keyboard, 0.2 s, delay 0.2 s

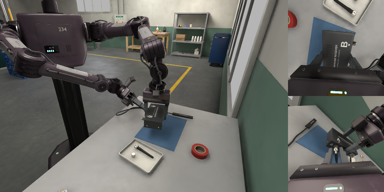R 9 373 629, 79 33 -53, -16 -72 -68, 22. L 57 374 567, 0 100 0, -97 0 23, 75. Camera 457, 1 44 90, 100 -1 0

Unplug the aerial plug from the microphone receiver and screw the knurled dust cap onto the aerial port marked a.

R> i6 l1 z7 L> x10
